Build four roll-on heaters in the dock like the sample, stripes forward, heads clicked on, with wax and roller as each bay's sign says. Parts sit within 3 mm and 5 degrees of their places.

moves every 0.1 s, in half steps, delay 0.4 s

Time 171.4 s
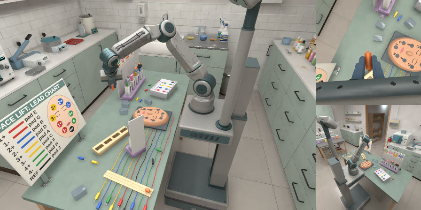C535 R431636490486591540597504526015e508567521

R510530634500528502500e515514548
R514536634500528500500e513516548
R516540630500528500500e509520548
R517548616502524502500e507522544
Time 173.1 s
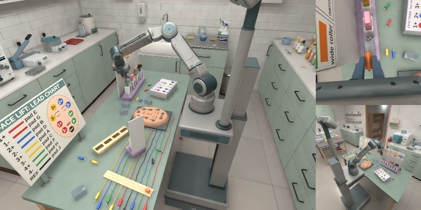C535 R435657560506590542597506475015e515575547

hold
hold
hold
hold
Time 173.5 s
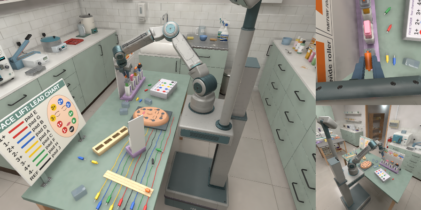C535 R438659568506590542596506474015e517575550

hold
R500504498
R500508498
R500510498
R500510500e498508508
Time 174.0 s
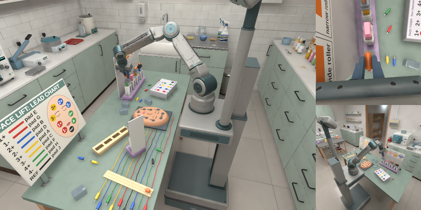C535 R438659569506590542597506474015e518575550

R500510500
R500512500
R500512500
R500512500
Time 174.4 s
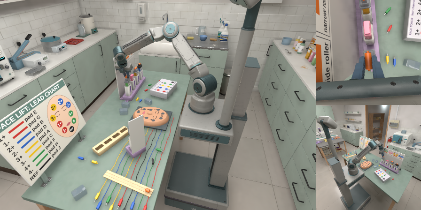C535 R438660568506590542597506475015e517576550

R500510500
R500510500
hold
hold
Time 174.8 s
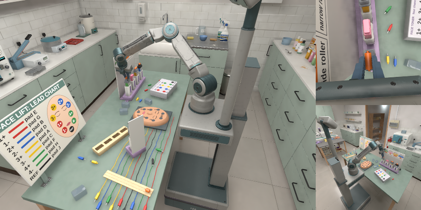C535 R438663568506590542596506474015e517577552

R500500500
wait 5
R500500500500500500507
hold
hold
hold
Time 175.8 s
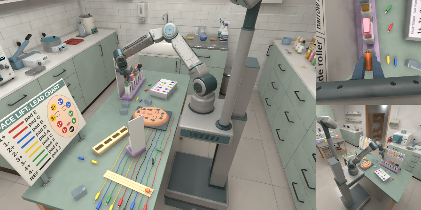C535 R438664569506590542597506474015e516578552

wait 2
R502476498
R504454496498500500500
R522444489492504502500
R543456479482510504500
R575486464468520509500e578464516
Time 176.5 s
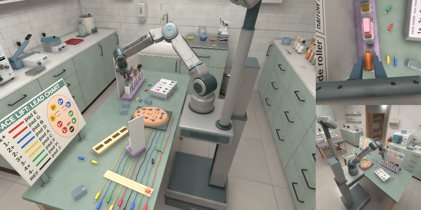C535 R438664568506590542597506474022e516578552

R599518449456526511540
R610554443452530513540
R606578443452528517540
R595600447458526517516e585508544
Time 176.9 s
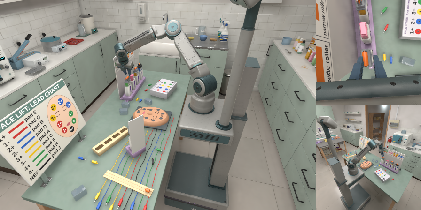C535 R442655566506593537596506471022e522572550

R581612456462524517500e565526552
R561616466472518513500e535538551
R541610477480512509500
R522586485490506504500
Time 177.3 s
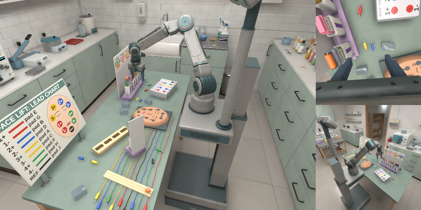C535 R462663556500600508588503453074e541566555

R510560494496504502500
R504530498
hold
hold
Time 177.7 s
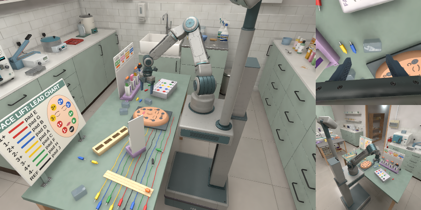C535 R475685549491599488581500441078e550573565

hold
R500514498
R502528496498498500500
R502540494
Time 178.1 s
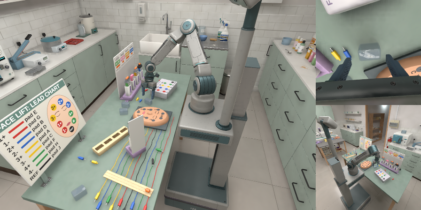C535 R477693548490599486580500440078e547576567

R500540496500500500489
R500536498
R500528500
R500516502
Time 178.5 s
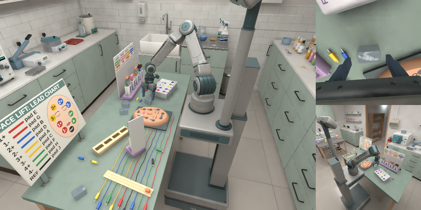C535 R477697547490598486580500441078e546577568

R500506500
hold
hold
hold
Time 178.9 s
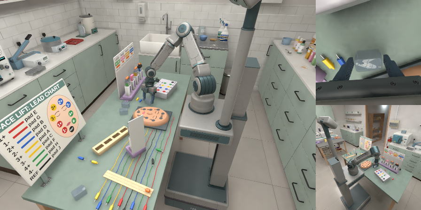C535 R477703547490598486580500440067e541580569

R500500500500500500460
R500500500500500500460
R500500500500500500460
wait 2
R500498500500500500460
R500498500500500500490
R500500500500500500490
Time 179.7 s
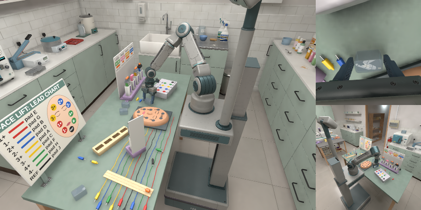C535 R477704547490598486580500440067e541581569

R500500500500500500490
hold
hold
hold
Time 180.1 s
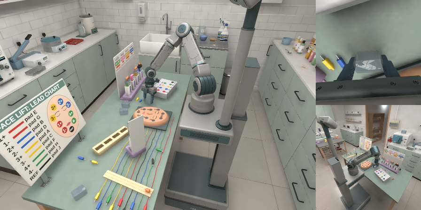C535 R477704547490598486580500440056e541581569

hold
R500480500
R498458506500502500500e530484497
R491430522500512500500
R483416542500522500500
R472408565500534500500
R466408579498542500500
R460412591498548500500
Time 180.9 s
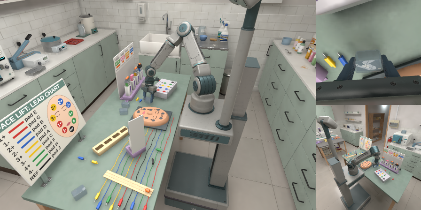C535 R477700547490599486580500440056e543579569

R459416595500550500500e508488492
R457420599502552500500
R457426601500552500500
R457430605500554500500
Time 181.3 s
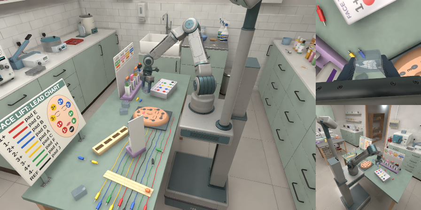C535 R472682559487599488565500424056e551573565

R455436607500556500500
R455442609502558500500
R455452607502556500500
R459470597502550502500
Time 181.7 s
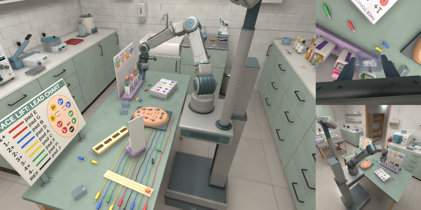C535 R463666579484599493535499406056e550571564

R466492581502542502500e455542519
R479512555502528500500
R489524530502514500500
R496518510500506500500
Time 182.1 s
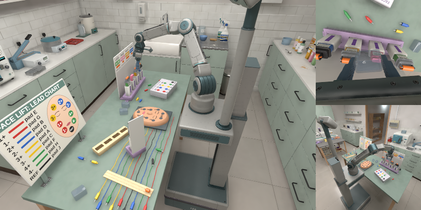C535 R454654600483599499496499400056e541575565

hold
R500500500
hold
hold
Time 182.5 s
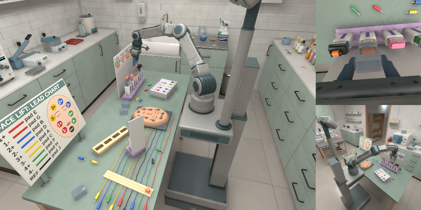C535 R449655613483599503475499403056e535582568

R500510498
R500520496
R500526496502500500500
R500524498
R500522498
R500520500
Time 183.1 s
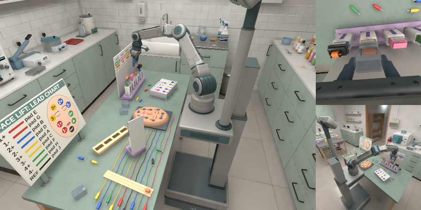C535 R449657613483599503474499403056e534582568

R500518502
R500516500
R500514500
R500514500
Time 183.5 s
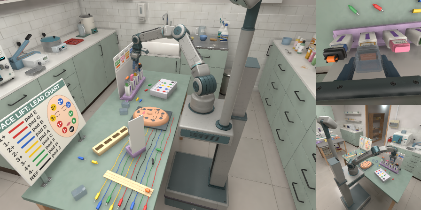C535 R449662612483599504474500403056e534583569

R500510500
hold
hold
R500502500500500500510
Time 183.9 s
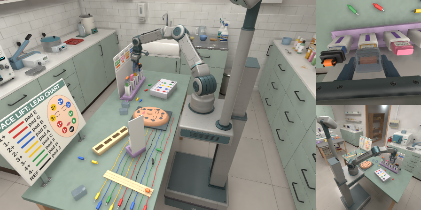C535 R449665612483599504474500403056e533584569

hold
hold
R500498500
hold
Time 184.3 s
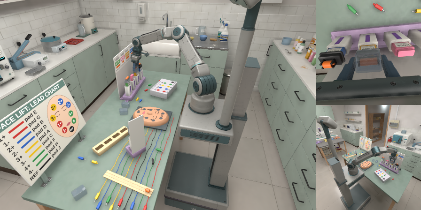C535 R449666612484599504474500403056e533585569

hold
hold
R500478500
R500458498
R504448494
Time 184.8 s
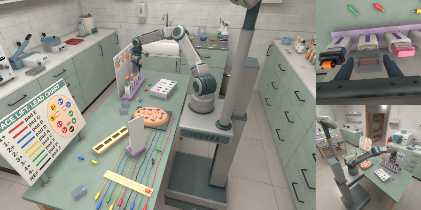C535 R449666612484599504474500403066e533585569

R510456484500502500500
R519464455500510500500e527456475
R526472423500520500500
R527484389500530500500
R524500371500538500500
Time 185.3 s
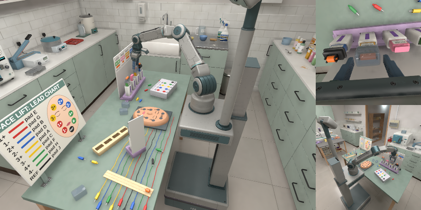C535 R449660612483599504474500403066e534582568

R516516362500544500500
R508524360500546500512
R498532362500548500500e478462425
R490538364498548500500
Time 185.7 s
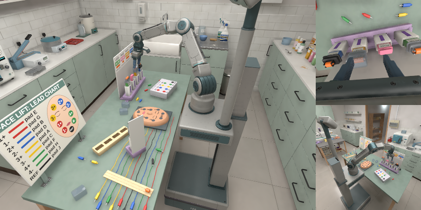C535 R454654598484598506462500407066e540570559

R480544368498550500500
R472550371500550500500
R463556375500550500500
R455560381500550502500
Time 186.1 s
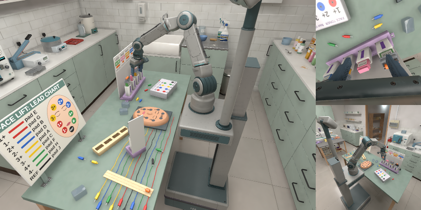C535 R456659570487598512436500424078e538559542

R445566389500550502500e409536462
R439572396500548500500
R440576414500542500500
R444574431500534500500
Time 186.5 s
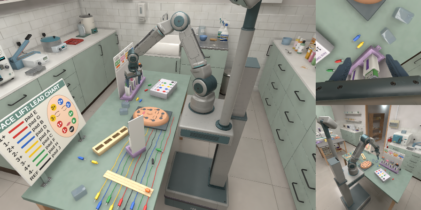C535 R451669544491598515414500450078e527558530

R463564457500522502500
R477548479500512502500
R492526494
hold
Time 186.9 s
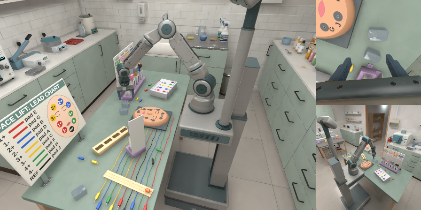C535 R440683524497598517402500480078e508567522

hold
hold
hold
R504514498
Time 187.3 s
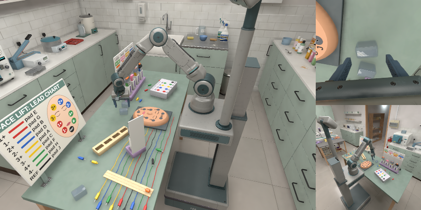C535 R435693517499598518400500491078e498574518

R506530496498500500489
R506542496
R502542498500500500500
R502538498
R500530498e486518504
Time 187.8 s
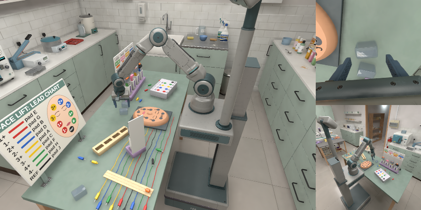C535 R435694517498598518400500491078e498574518

R500516500e492512506
hold
hold
hold
